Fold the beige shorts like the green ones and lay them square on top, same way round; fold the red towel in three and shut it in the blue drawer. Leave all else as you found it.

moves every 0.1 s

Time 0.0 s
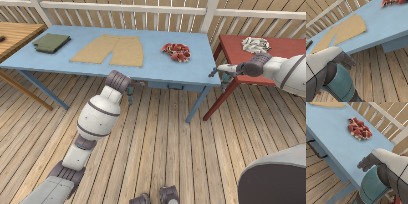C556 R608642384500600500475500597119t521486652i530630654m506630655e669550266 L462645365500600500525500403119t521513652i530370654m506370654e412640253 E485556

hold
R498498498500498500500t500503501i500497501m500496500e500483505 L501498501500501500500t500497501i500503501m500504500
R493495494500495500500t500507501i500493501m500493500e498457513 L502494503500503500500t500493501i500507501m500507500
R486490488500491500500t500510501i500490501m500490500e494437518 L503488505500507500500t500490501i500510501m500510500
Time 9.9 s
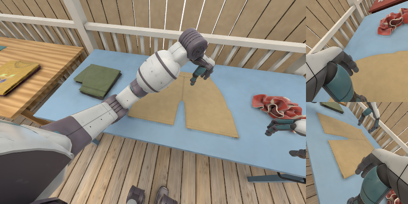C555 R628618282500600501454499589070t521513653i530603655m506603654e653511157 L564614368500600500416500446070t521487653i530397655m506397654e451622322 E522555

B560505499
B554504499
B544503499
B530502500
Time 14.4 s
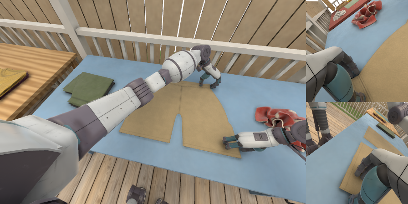C555 R603651285500600500402499522055t521520653i530595654m506595654e649589174 L596651391500600500402500522055t521479653i530404655m506404655e484602333 E522555

Rt500503500i500499501m500499500 L499503500t501498500i500502500m500503500
R499502500t500506500i500496500m500495500 L498503500t501495500i500506500m500506500
R498502501i500496500 L497503501
R498502501t500505500i500495500 L497503501i500506500m500506500
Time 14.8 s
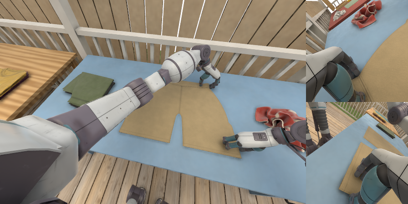C555 R602651285499600500402499522047t521524654i530592654m506592654e649589175 L595651392500600501402500522046t521476653i530410655m506409655e483603333 E522555

R498502501t500505500i500495500m500495500 L497503501t501496500i500506500m500506500
R498502501 L497503501t500496500i500506500m500506500
R497502501t500505500i500495500m500496500 L497503501i500506499m500506499
R497502501t500505499i500495500m500496500 L496503500t500496500i500506499m500506499
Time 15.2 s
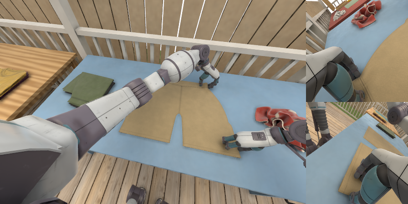C555 R601651285500600500402500522038t521528654i530587655m506587654e649590175 L594651392500600500402500522036t521472653i530416654m506416655e482603333 E522555

R497502501t500506499i500495500m500496500 L496503500t500496500i500506500m500506500
R497502501t500505500i500495500m500496501 L496503501t501496500i500504500m500505500
R497502500i500495500m500496500 L497503501t501496500i500504500m500505500
R497502500t500503500i500495500m500496500 L497504501t501496500i500505500m500506500
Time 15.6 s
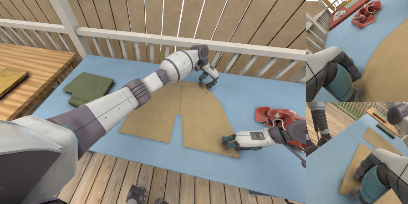C555 R600651285500600500402500522028t522533654i530581655m506582654e649590175 L593651392500600500402500522025t521468653i530422654m506422655e481604333 E522555

R497502501t500505500i500495500m500495500 L497504501t501496500
R497502501i500495500 L496503501t501496500i500505500m500505500
R497502501t500505500i500495500m500496500 L496504501t500496501i500506500m500506500
R497503500t500506500i500495500m500496500 L496504501t500496501m500506500
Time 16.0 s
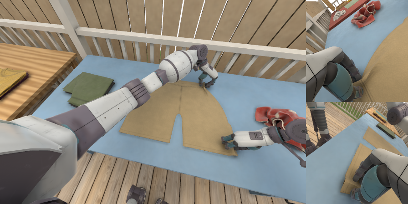C555 R599651286500600500402500522019t521537654i530575655m506577654e649591176 L591651392500600500402500522014t521463653i530427655m506429655e480604333 E522555

R497503500t500506500i500494500m500496501 L496504501t500496501i500506500m500506500
R498503501t500506500i500494500m500496501 L496504501t501495500i500506500m500506500
R498503501t500507499i500494499m500495500 L497504501t501494500i500506500m500506500
Rt500507499i500493499m500495500 L498504501t501494500i500507499m500507499
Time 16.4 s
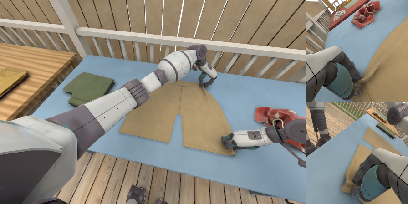C555 R598651286500600500402500522008t521542654i530570655m506572655e648591176 L590651392500600500402500522004t521458654i530432656m506434656e479604333 E522555

Rt500507500i500493500m500495500 Lt501494500i500508499
Rt500506500m500495500 Lt501491497i500508497m500505497
Rt501507500i500493499m500495500 L499505501t503476492i499518494m500510495
Rt501508499m500494499 Lt505464485i498526489m501515492
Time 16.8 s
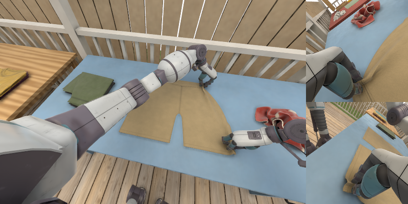C555 R598651286500600500402500522001t521546655i530565656m506568655e648592177 L590651393500600500402500522001t521457654i530435656m505436656e479605334 E522555

Rt501511497i500492497m500496498 Lt505460483i498528487m501516492
Rt503525491i499482493m500492496
Rt505537483i498474488m501489494
Rt505540482i498471487m501489495 Li498527487
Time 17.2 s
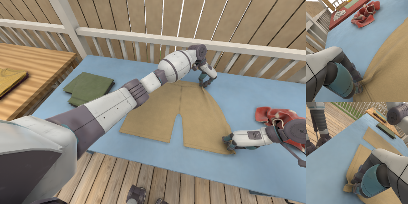C555 R598651286500600500402500522000t521549654i531564655m506564653e648592176 L590651393500600500402500522000t521456654i530435655m503438655e479604334 E522555

Rm501490495
R500503499
R499500500 L499503501
R499496500499500499500t506539482 L498501501
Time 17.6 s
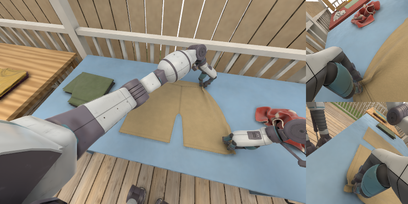C555 R597651286500600500402500522000t520548654i530563655m506563653e648591176 L590651393500600500402500522000t521456654i530435655m503438655e478604333 E522555

R497491501 L498498501
R495487501500500499500 L497495501499500499500
R492484501500500498500 L495492501
R490481502 L494491501500500498500
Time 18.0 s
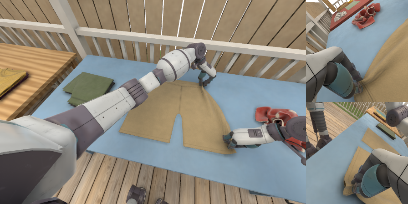C555 R595645286503600500402503522000t520548654i530563655m506563653e649590177 L588648393501600500402501522000t521456654i530435656m503439655e477605334 E522555

R487479503499500498500 L493489502500500498500
R485477503499500497500 L491489502499500498500
R483474504499500497500 L490486503499500498500
R480472504499500497500 L489487503499500498500
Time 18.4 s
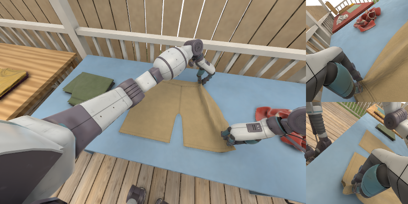C555 R589635288506600499403507522000t520549654i530563655m506563653e650591182 L585643393504600499402504522000t521456654i530435656m503438655e473605334 E522555

R477472504499500497500 L488486503500500498500
R476472505499500497500 L487486503499500498500
R475472506499500497500 L486485503499500497500
R474472506499500497500 L486486503
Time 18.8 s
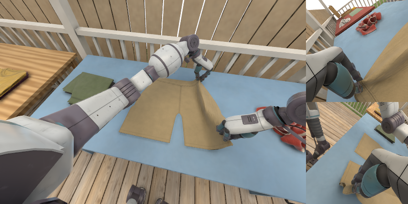C555 R579623290511599497403511522000t520549654i530564655m506563653e649593193 L580637395508600498403508521000t521456654i530435656m503438655e468606336 E522555

R473473505499500497500 L485487503500500498500
R473474506499500497500 L486486503499500498500
R472475506499500497500 L485487504499500497500
R471475506499500497500 L484487504
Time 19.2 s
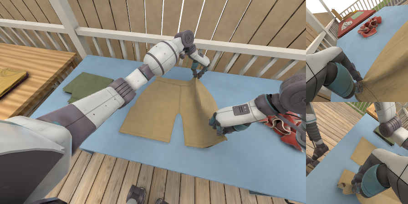C555 R568613292516599496404516521000t520549654i530564655m506563653e647597208 L574632396511599498403511521000t521456654i530435656m503438655e462606336 E522555

R470475506499500497500 L484488504499500498500
R471477506499500497500 L485488504499500498500
R481486504499500498500 L490493502
L496497500500501499500
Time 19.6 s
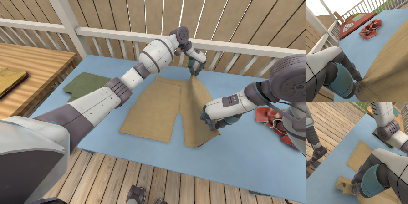C555 R559605294520598495404520521000t520549654i530564655m506563653e644598225 L569628397513599497403514521000t521456654i530435656m503438655e458606337 E522555

hold
L501500500500500500500
hold
hold
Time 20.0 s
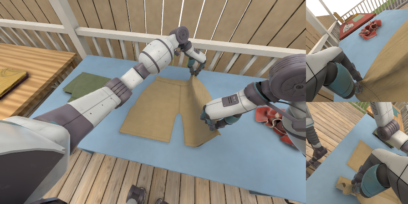C555 R559605294519598495404520521000t520549654i530564655m506563653e643598225 L569628397513599497403514522000t521456654i530435656m503438655e458606337 E522555

R499500501
L500501501
hold
L500500500
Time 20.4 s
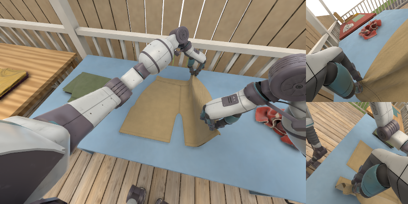C555 R559605294519598495404520521000t520549654i530564655m506563653e643598225 L569628397513599497403514522000t521456654i530435656m503438655e458606337 E522555

hold
R499500500
hold
hold
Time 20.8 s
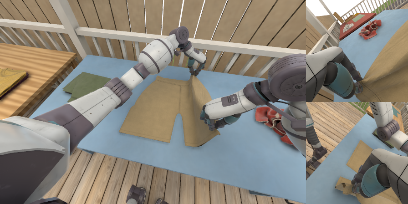C555 R559605295519598495404520521000t520549654i530564655m506563653e643598225 L569628397513599497403514522000t521456654i530435656m503438655e458606337 E522555

Le496496503
Le488488509
Le482481513
Le480478515
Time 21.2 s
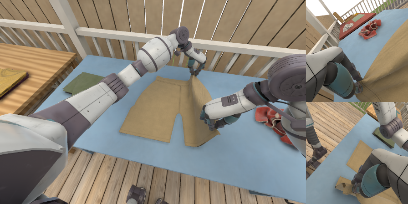C555 R559606295519598495404520521000t520549654i530564655m506563653e643598225 L569628397513599497403513522000t521456654i530435656m503438655e454602340 E522555

Le481477515
Le482476515
L500500500e484475514
Le485474513
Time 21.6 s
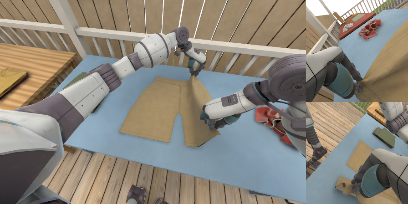C555 R559605295519598495404520521000t520549654i530564655m506563653e643598225 L569628397513599497403513522000t521456654i530435656m503438655e447592346 E522555

Le487473512
Le489473512
Le492480508
hold
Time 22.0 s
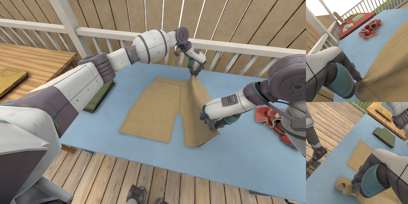C555 R559606295519598495404520521000t520549654i530564655m506563653e643598225 L569628397513599497403514522000t521456654i530435656m503438655e442582351 E522555

hold
hold
hold
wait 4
R488491502500500498500 L493496502500500499500
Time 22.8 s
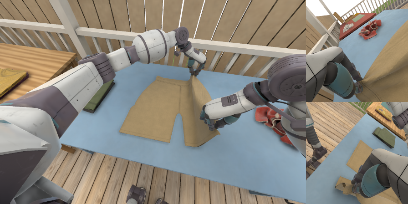C555 R559606295519598495404520521000t520549654i530564655m506563653e643598225 L569628397514599497403514522000t521456654i530435656m503438655e442582351 E522555

R475482505500500497500e492492540 L486491503499500498500
R465477508500500496500e492482551 L480488505499500498500
R464478508499500496500e494473551 L480489505499500497500
R465479508499500496500e491472551 L481489505
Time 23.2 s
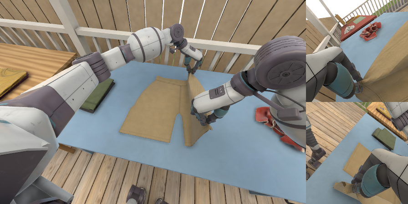C555 R547598297524597495405525521000t520549654i530564655m506563653e641592244 L563624399517599496404517521000t521456654i530435656m503438655e436581350 E522555

R466482507499500497500e486477549 L482491503499500498500
R464484507499500497500e485474547 L482490504500500498500
R463488507499500497500e482475545 L480493505500500497500
R462495508500500497500e477485541 L479497505499500497500
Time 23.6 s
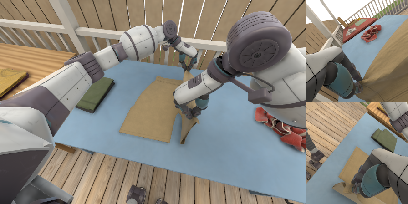C555 R533591301530595493407530521000t520549654i530564655m506563653e634581264 L555620401520598496404520521000t521456654i530435656m503438655e428581350 E522555

R462506508499500498500 L479504504499500498500
R463512508499500498500e473499532 L481506504499500498500
R464515507500500497500e478487530 L482507505499500497500
R466516507500500497500e478488528 L482508504
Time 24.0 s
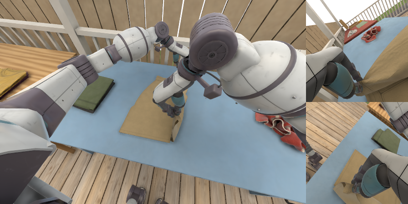C555 R518595304534594492408535520000t520549654i530564655m506563653e623578278 L547622402523597494405524521000t521456654i530435656m503438655e422584347 E522555

R467517507500500497500e474498525 L482508504500500498500
R467520506500500497500e470507522 L482510504500500498500t505461483
R467520507500500497500 L483509504499500497500
R468521507500500497500 L483511504499500497500
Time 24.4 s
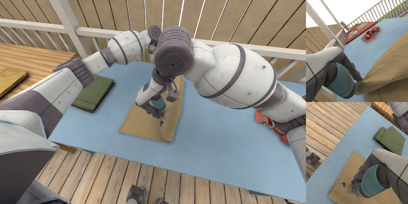C555 R505603307539592491410540520000t520549654i530564655m506563653e611579289 L540626404526596494406527521000t521456654i530435656m503438655e417586345 E522555

R469522506500500497500 L484512503
R470522506500500497500e474502516 L484511504500500498500
R471523506500500497500e478489518 L484511504500500498500
R472524506500500497500e478490517 L485512504499500497500
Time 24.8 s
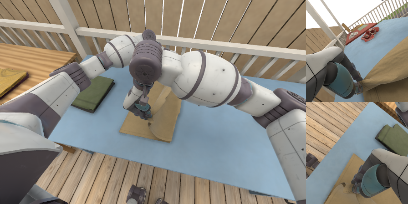C555 R492612309543590490413544519000t520549654i530564655m506563653e600579296 L533630405529595494407530521000t521456654i530435656m503438655e413589343 E522555

R473525506500500497500e475500514 L485512503499500497500
R473525505499500498500e473509510 L485513503
R473525505499500498500 L486512503500500498500
R474526505500500497500 L487513503500500498500
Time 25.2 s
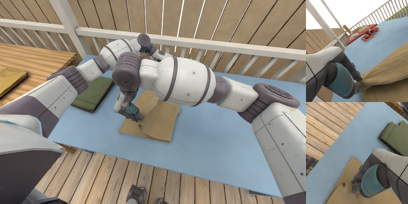C555 R482622312547587489415549519000t520549654i530564655m506563653e589580301 L527635407533594493408533521000t521456654i530435656m503438655e410592340 E522555

R475527505500500497500 L487514503499500497500
R477527505500500497500 L487514503e494504496
R478528504500500497500 L488515503499500498500
R481526503500500498500 L490512503500500498500
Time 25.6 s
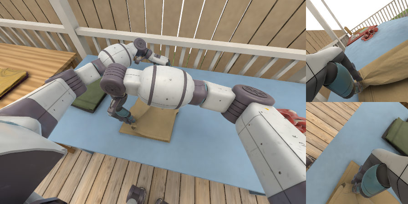C555 R472633314552585488417553519000t520549654i530564655m506563653e577584304 L522641408536593492409537520000t521455654i530435656m503438655e408594338 E522555

R484524503500500498500 L491512502500500498500
R487521503500500498500e483515497 L493510501500500498500
R489519502500500498500e484516496 L494510501
R491517501e488511497 L496509501500500499500
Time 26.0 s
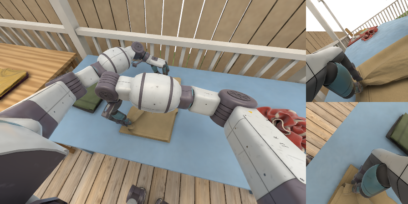C555 R467643315555583487419556518000t520549654i530564655m506563653e569590304 L519645408538592491410539520000t521455654i530435656m503438655e407597336 E522555

R493515501500499499500 L497508501
R495511500 L498506501499500499500
R497508500500500499500 L498504501
R499505500 L499503500
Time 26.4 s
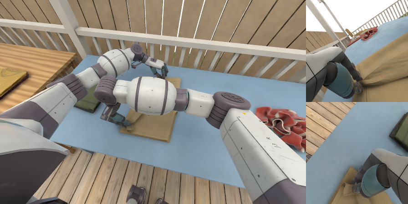C555 R464648316556582487420557518000t520549654i530564655m506563653e566592303 L518648409539591490411541520000t521455654i530435656m503438655e408598336 E522555

hold
hold
hold
hold
Rt505533485i499477489m501494496 Lt504466485i498524489m504510494
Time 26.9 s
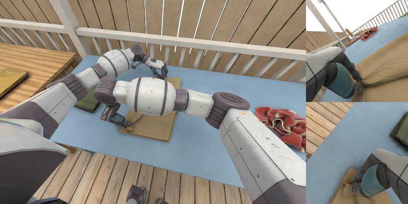C555 R464648316556582487420557518000t520549654i530564655m506563653e566592303 L518648409539591491411540520000t521455654i530435656m503438655e408598336 E522555

R499499500t503513493i500494496m500505499 L499499501t502484493i499507496m503498497
R498499500t502490499i500514501m500515501 Lt500506499i499487499m501482501
R498499500t501480500i500519500m500516501 L498499501t499515500i499481500m501479500
R498499500t502477501i500522500m500520502 L498499500t500518501i499478500m501479500
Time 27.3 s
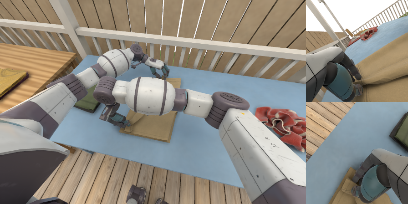C555 R464648316556582487420557518019t521538653i530578656m506578654e566592303 L517648409539591491411541520022t521463653i530421655m505420655e407598336 E522555

R498499501t500485501i500513499m500511501 L498499500i500487499m501489499
R498499501t500496500i500505499 L499499500t500504500i500496499m500497500
R499499500i500500499 L498499501t500501500i500502499
R499499500i500499500m500499500 L498499501i500502500
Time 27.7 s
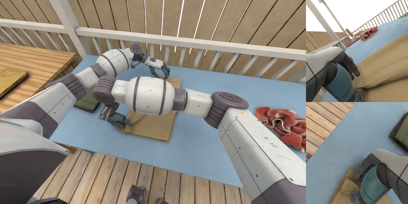C555 R463648316556582487420557518036t521530653i530586654m506586655e565592304 L517648409539591491411541520036t522470653i530414654m506414655e407598336 E522555

R498499501 L498499501
R498499501 L498499500
R498499500 L498499500t500499500
R497499500 L496499501
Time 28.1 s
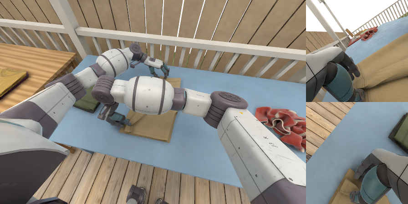C555 R462647316556582487420557518035t521530653i530586655m506585655e564591304 L516647409539591491411541520035t522470653i530414654m506414655e406598336 E522555

R494498501 L494499501
R491497502 L490498502
R489496502 L488497503
R488495503 L486495503
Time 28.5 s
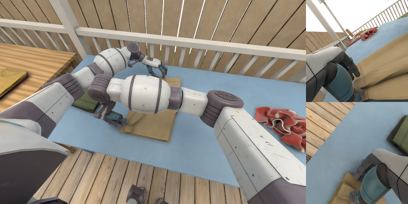C555 R459646317556582487420557518035t521530653i530586655m506585655e561591305 L512646410540591491411541520035t522470653i530414654m506414655e405597335 E522555

R488494503 L487494503
R489492502 L488493503
R490491502 L489491503
R491489502 L489489502e490492500
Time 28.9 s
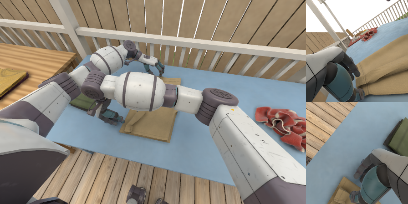C555 R454643318556582487420557518035t521530653i530586655m506585655e556589306 L507643411539591491411541520035t522470653i530414654m506414655e402596335 E522555

R492488502 L490487502e490491501
R493487501 L492486502e492492500
R494487501 L493487501500500500500
R496489500 L495489501
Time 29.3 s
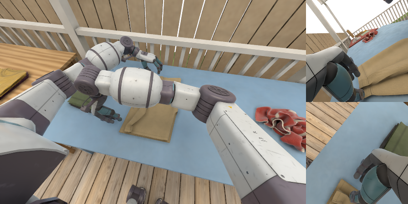C555 R451637318556582487420557518035t521530653i530586655m506585655e553587308 L503637412540591491411541520035t522470653i530414654m506414655e398592335 E522555

R498492500 L497493501
L499496500
hold
L500500500
R500500500
